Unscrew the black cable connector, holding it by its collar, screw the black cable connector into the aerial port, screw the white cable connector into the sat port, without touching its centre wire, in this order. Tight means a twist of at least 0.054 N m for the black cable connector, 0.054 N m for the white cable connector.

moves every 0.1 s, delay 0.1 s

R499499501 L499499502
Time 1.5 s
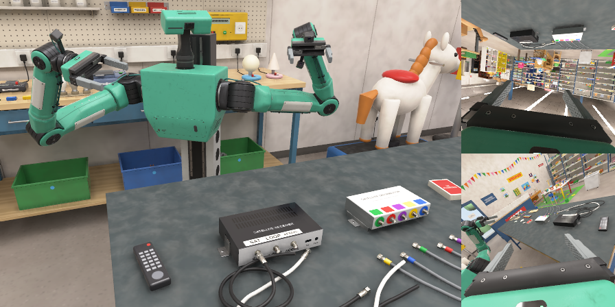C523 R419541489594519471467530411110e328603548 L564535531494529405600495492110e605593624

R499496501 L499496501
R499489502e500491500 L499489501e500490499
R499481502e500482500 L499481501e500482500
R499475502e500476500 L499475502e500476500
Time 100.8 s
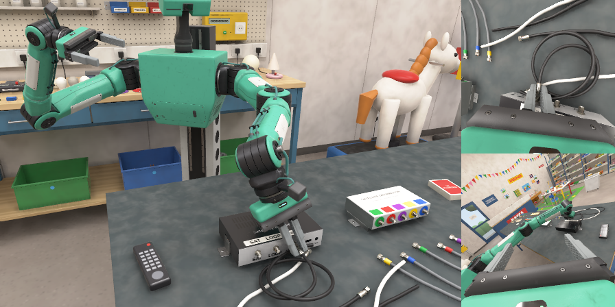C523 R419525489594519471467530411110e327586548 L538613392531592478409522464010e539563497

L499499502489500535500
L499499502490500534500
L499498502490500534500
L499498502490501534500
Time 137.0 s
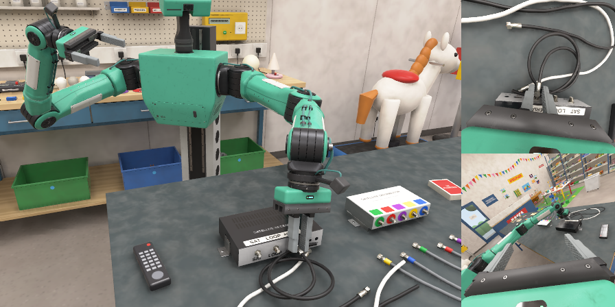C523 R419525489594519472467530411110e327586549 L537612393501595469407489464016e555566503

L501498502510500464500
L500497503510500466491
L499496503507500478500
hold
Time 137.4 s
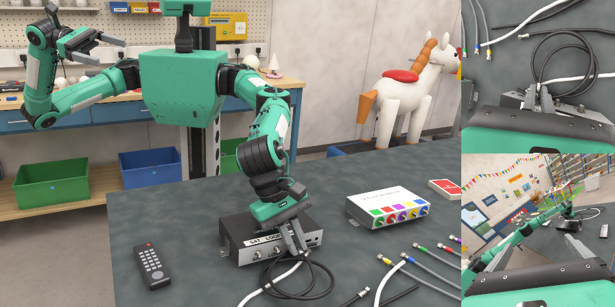C523 R419525489594519471467530411110e327586548 L538612393546587485415539466011e527563494

hold
L500497503499500502500
L500498503495500513500
Re502501499 L499498503492500526500e550498510
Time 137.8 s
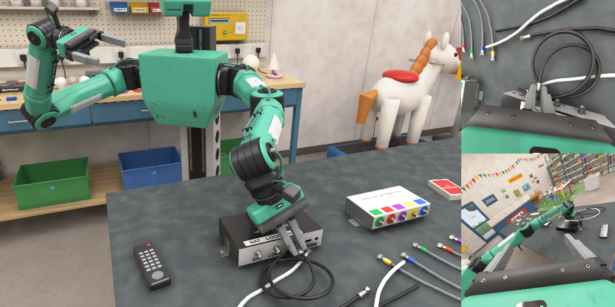C523 R419525489594519471467530411110e327586549 L538612393541589482412533465010e532563495

L499498503490500534500
L499498503490500535500
L498498502490500534500
L498498502490500534500
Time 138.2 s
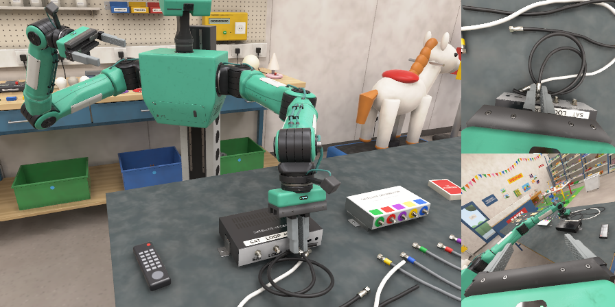C523 R420525489594519471467530411110e327586549 L537612393495594467408482464010e555566503

L498498502490501534500
L498497502490501532506e526522517
L499497502494500520500
L500497502498500507500
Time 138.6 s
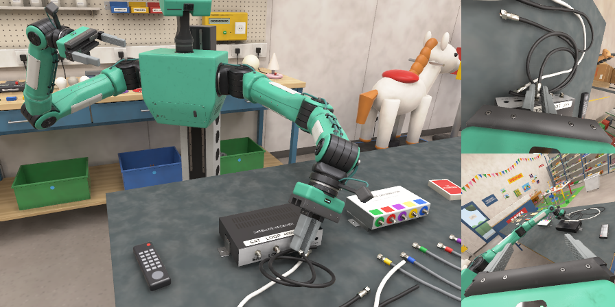C523 R420525489594519471467530411110e327586549 L537612393458578454424442470016e567575511

hold
L499500502501500498500
L500501502505500486500
L500500502508500473500
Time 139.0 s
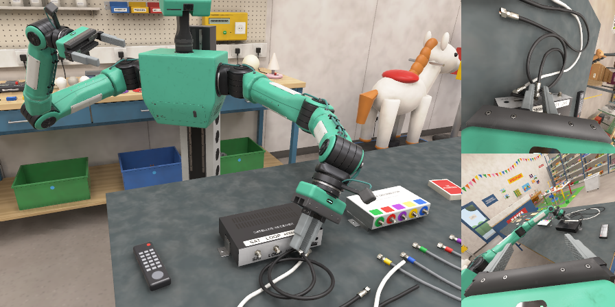C523 R420525489594519471467530411110e327586548 L537612393463582457421448469016e565573509

L498497502510499466500
L499497502510499465500
L500498502510499465500
L501498502511499464500
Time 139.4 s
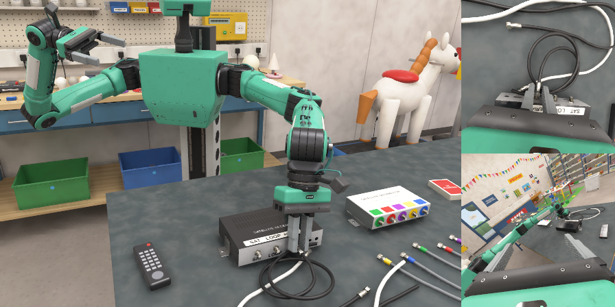C523 R419525489594519471467530411110e327586549 L537612393506595471407495464016e550565501

L500498502511500464500
L499497502510500466491
L500496503506500478500
L499496503502500491500
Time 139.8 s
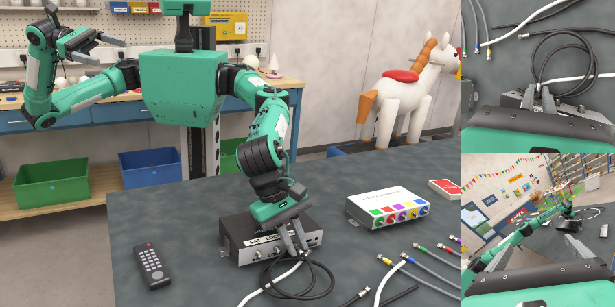C523 R419525489594519472467530411110e327586548 L538612393546587485415539466011e527563494

hold
L500497503499500502500
L499498503495500514500
Re501500499 L499498503492500526500e551498510
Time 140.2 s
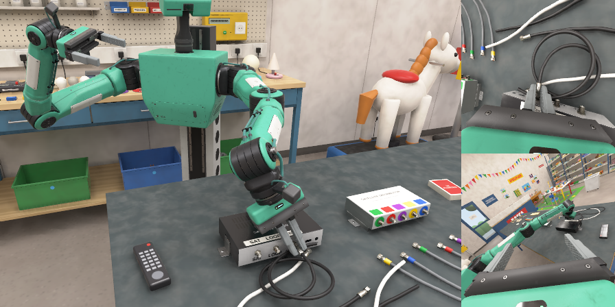C523 R419525489594519471467530411110e327586549 L538612393541590482412533465010e532563495

L499498503490500533500
R500499502 L499498503490500535500
L498498503490500535500
L498498502490500534500
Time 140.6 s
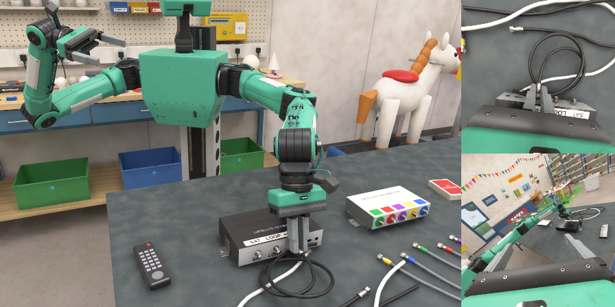C523 R419525489594519471467530411110e327586549 L537612393494594467409482464010e555566503

L498498502490501534500
L498498502490501532506
L499497502494500520500
L499497502498500507500
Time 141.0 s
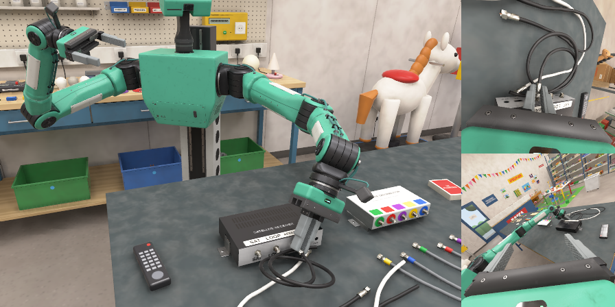C523 R420525489594519471467530411110e327586549 L537612393458578454424442470016e567576511

hold
L499500502501500497500
L500501502505500486500e485487490
L500500503508499473500
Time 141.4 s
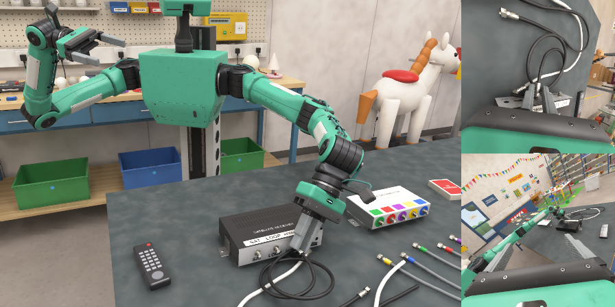C523 R420525489594519472467530411110e327586549 L537612393463582457421448469016e565574509

L498498502510499466500
L499497502511499465500
L500498502511500465500
L501498502510500464500
